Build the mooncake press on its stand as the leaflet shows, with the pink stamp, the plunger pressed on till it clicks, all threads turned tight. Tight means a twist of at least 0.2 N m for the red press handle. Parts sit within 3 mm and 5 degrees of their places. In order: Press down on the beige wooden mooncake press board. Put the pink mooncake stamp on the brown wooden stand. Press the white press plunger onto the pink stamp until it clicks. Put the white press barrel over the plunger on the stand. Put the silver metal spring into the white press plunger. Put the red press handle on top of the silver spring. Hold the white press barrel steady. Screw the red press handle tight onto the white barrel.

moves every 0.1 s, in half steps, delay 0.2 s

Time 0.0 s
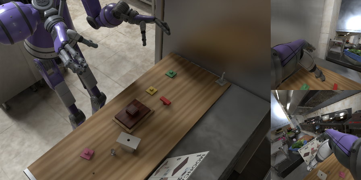C548 R456626400580557480485487402096t515488623i521606624m504606625r487607622e360610394 L514675483535560429410542491096t515512623i521394624m504394625r487393622e435698565

hold
R501508498e503512497 L500508500e494506495
R503522497502500501500e510538490 L500522500502500501500e484518485
R503540497503500503500e518564484 L500538500e478534477
R501548498e521578481 L500560500503500505500e480544484
R503560497502500501500e521586481 L497596503508500509500e477544499
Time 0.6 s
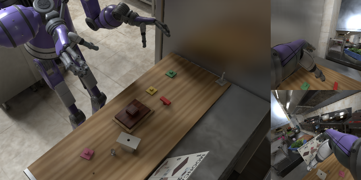C548 R457629400579558480485488402096t515488623i521606624m504606625r487607622e361613394 L514678483535561429409542492096t515512623i521394624m504394625r487393622e433700563

R507578495503500505500e518580484 L495608503510500510500e480542509
R511586493505500507500e516570487 L493596505508500509500e485542509
R512592492506500508500e514568489 L493588505507500511500e488542508
R508578494505500507500e512562492 L495574503506500508500e494540508
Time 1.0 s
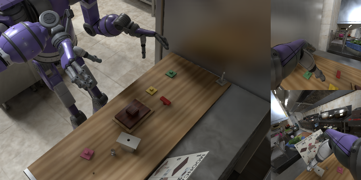C548 R458645399577561482485490402096t515488623i521606624m504606625r487607622e365630390 L513699484531567433407536494096t515512623i521394624m504394625r487393622e428709563

R507576495505500507500e509558492 L495570503505500507500e494538508
R505570497505500507500e508554494 L493566505505500507500e492538506
R504568495505500507500e508554494 L495566506505500507500e492538506
R504566495505500504500e507554495 L495564506505500504500e493536505
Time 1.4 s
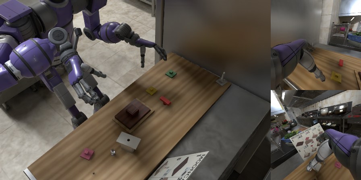C548 R459662398574565485486493401096t515488623i521606624m504606625r487607622e367644388 L511715485527572436405531495096t515512623i521394624m504394625r487393622e426717564

R503566497505500504500e507554495 L493562505505500504500e495538506
R501564498503500505500e507552495 L495560503503500505500e496538505
R501562498503500505500e507550495 L495558503503500505500e497538503
R503548500503500503500e507544495 L496544505e500536503
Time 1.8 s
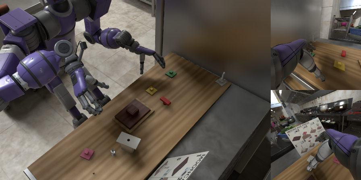C548 R460677397572568487486496401096t515488623i521606624m504606625r487607622e369655386 L510729486524575438404528496096t515512623i521394624m504394625r487393622e425725565

R503530500e505532497 L497530503503500503500e503530503
R501512498502500501500 Lt494501499
R503502497 Lt490503499
L499520494t488503499
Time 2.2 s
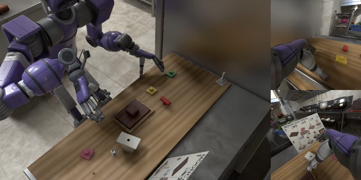C548 R460685397571570488486497401096t515488623i521606624m504606625r487607622e370665386 L509734487521576438403524497096t524510624i521394624m504394625r487393622e426733567

Lt487503499
Lt485503498
Lt484504497 B500499499
Lt482504497 B498494497
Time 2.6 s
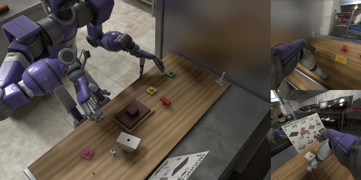C548 R460685397570570488486497401096t515488623i521606624m504606625r487607622e370665385 L509734487520576438403524497096t523510624i521394624m504394625r487393622e427733567

B495486492
Lt485506497 B492478488
Lt484509495 B490473485
Lt484512494 B490471484
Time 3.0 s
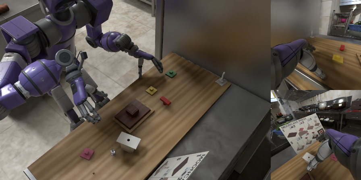C548 R455685395570570487484497401096t515488623i521606624m504606625r487607622e366665384 L506734484519576438403523499096t518506625i521394624m504394625r487393622e426733565

Lt483512493 B491474485
Lt486510494 B494481489
Lt501502500 B497491495
Lt508497503
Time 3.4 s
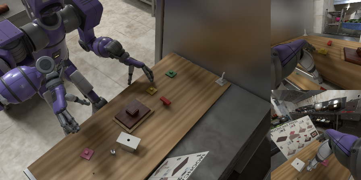C548 R439686385570570484480498402096t515488623i521606624m504606625r487607622e350665380 L493736472517577438403523503096t503516620i521394624m504394625r487393622e417733557

Lt511494504
Lt510493504
Lt508492504
Lt505495502
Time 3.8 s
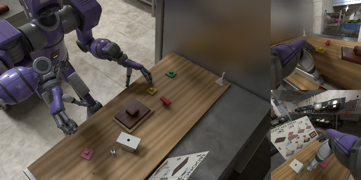C548 R438685385569570484480497402096t515488623i521606624m504606625r487607622e347665379 L492737471518576438403525503096t511516621i521394624m504394625r487393622e413733555

Lt505495502
Lt505495502
hold
hold
L500500500500500500500t505495502
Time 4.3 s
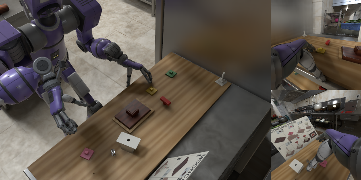C548 R437685384569570484480498402096t515488623i521606624m504606625r487607622e347665379 L492737471518577438403525503096t515513623i521394624m504394625r487393622e413733556

R502502501503500500500
R502506504506498499500 L501500498t504495502
R503514510510498500500
R505520513517498500500
R509524521526496499500
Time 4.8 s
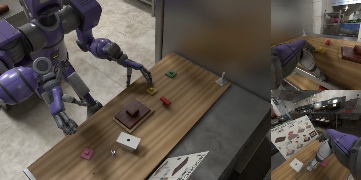C548 R438686385570570486480499402096t515488623i521606624m504606625r487607622e347665379 L492737471518577438403525504096t516512623i521394624m504394625r487393622e413733556

R510528527531494498500
R509532536537494497500
R509532543543496499500
R511532550550498496500
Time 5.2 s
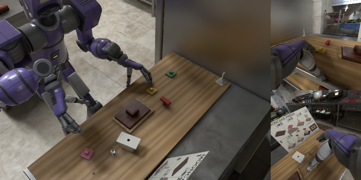C548 R439691390571571499483516403096t515488623i521606624m504606625r487607622e346666379 L492737471518577438403525504096t516512623i521394624m504394625r487393622e413733556

R511528557555498495500 Lt503495501
R509522563562500495500
R508512567571502494500
R510500571576506493500
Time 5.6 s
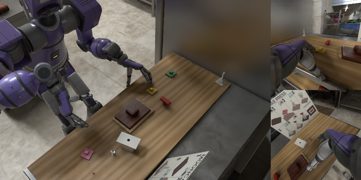C548 R442697401572564525486549414096t515488623i521606624m504606625r487607622e345669379 L492737471518577438403525504096t516512623i521394624m504394625r487393622e413733556

R510486571581510494500
R512470570586514493500 Lt502497501
R513454561591516494500 Lt502499500
R516438550597520495500 Lt502502499
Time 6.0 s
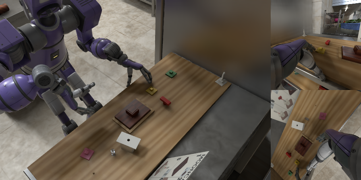C548 R444696418577539551486588454096t515488623i521606624m504606625r487607622e343673380 L492737471518577438403525504096t515512622i521394624m504394625r487393622e413733556

R518426533600524498500 Lt502504499
R520414514604528498500 Lt502504499
R520406490608530501500 Lt501502499
R521404464611534503500 Lt499499501
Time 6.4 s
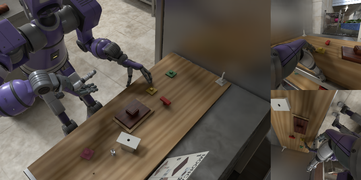C548 R448682429586499551488596523096t515488623i521606624m504606625r487607622e340677381 L492737471518577438403525504096t516514621i521394624m504394625r487393622e413733556

R521408439614536505500e480516510 Lt498496502
R519418418613534507500e479512509
R516432396615534508500
R510450379615536511500 Lt499497501
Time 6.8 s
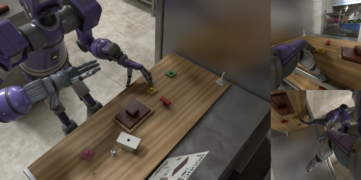C548 R452662421595473515500549587096t515488623i521606624m504606625r487607622e336680383 L492737471518577438403525503096t516515621i521394624m504394625r487393622e413733556

R506470369617536512500
R499492364614534513500 Lt500496501
R492516367611532513500
R484534368610532515500 Lt501496501
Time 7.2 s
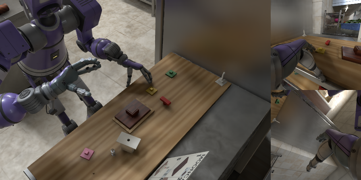C548 R455651395595488471524469592096t515488623i521606624m504606625r487607622e332683386 L492737471518577438403525503096t515514622i521394624m504394625r487393622e413733556

R477552380608530514500e482510512
R472564399604528513500e483514513 Lt501499500
R469576416600526515500e485512511 Lt501501499
R466578431596524514500e485508511 Lt500504499
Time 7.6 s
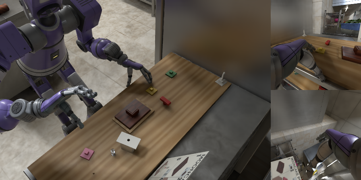C548 R451659367586528457545418536096t515488623i521606624m504606625r487607622e328684388 L492737471518577438403525503096t514513622i521394624m504394625r487393622e413733556

R464576450587520513500e486506510
R464574464582518512500e486506510 Lt500501501
R465572480577516513500e487504508 Lt500497502
R467562491572514512500e490504507
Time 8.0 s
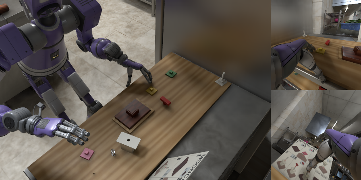C548 R443676353575561476553422467096t515488623i521606624m504606625r487607622e324686390 L492737471518577438403525503096t515516621i521394624m504394625r487393622e413733556

R468556499566512511500e490502507
R471548506559510510500e491500506 Lt501497501
R473540510553508508500e492498504
R478532514546506508500e492500504 Lt501497501
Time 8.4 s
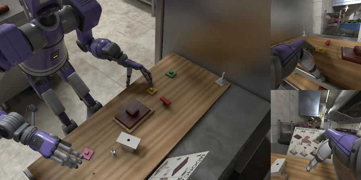C548 R436690352569572506553455428096t515488623i521606624m504606625r487607622e322687392 L492737471518577438403525503096t514514622i521394624m504394625r487393622e413733556

R481526516539504508500e492500504 Lt501497501
R483518513533504506500e493498503 Lt501497501
R487514511524502505500e496498502 Lt501496501
R493508507516500502500e499500502
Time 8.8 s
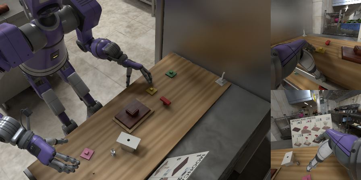C548 R431698356566570528551487415096t515488623i521606624m504606625r487607622e320687393 L492737471518577438403525503096t515514622i521394624m504394625r487393622e413733556

R497506505510500503500e500500500
hold
Lt501496502
hold
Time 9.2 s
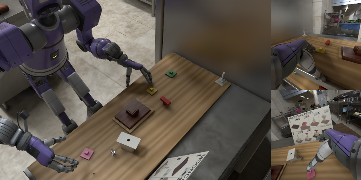C548 R429700358564567537550500413096t515488623i521606624m504606625r487607622e320687393 L492737471518577438403525504096t515513622i521394624m504394625r487393622e413733556

R500500500 Lt501495502
hold
Ri499500500m500496500 Lt502495501
R500500500i498500500m500476497r500484501
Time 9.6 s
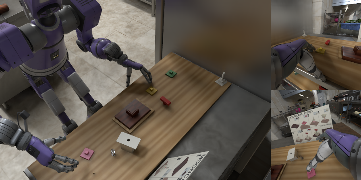C548 R429700358564567537550500413096t515488623i521606624m504606625r487607622e320686393 L492737471518577438403525504096t515513623i521394624m504394625r487393622e413733556

Ri496500500m501450480r500456492 Lt502495501
Ri495500500m502446456r502438465
Rm502467457r503454448 Lt502494502
Rm501488475 Lt502493502
